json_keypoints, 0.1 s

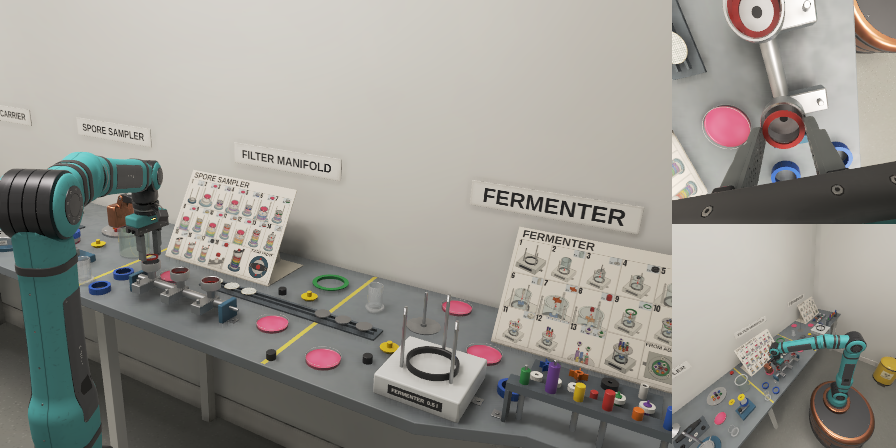R 417 419 123, 0 0 -100, -94 -34 0, 42. Base. Camera -167 -1050 745, 62 72 -33, 76 -64 3
{"arm": {"points": [417.0, 419.5, 243.0, 446.3, 429.9, 123.0, 387.7, 409.0, 123.0]}, "base": [0.0, 0.0, 0.000]}

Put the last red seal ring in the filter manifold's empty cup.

{"arm": {"points": [417.0, 419.1, 232.2, 445.5, 429.3, 112.2, 388.8, 409.0, 112.1]}, "base": [0.1, 0.0, 0.000]}
